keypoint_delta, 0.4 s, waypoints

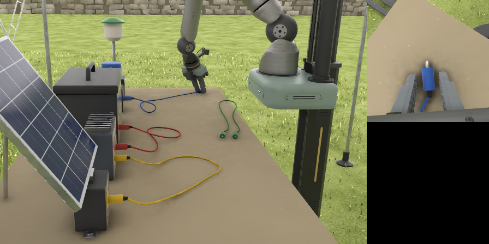R 83 433 1818, 30 91 29, 70 0 -71, 30. Base. Camera 1230, 1 31 95, 100 -2 0

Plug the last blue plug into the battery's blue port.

R500500500521500479479500521 B500500500
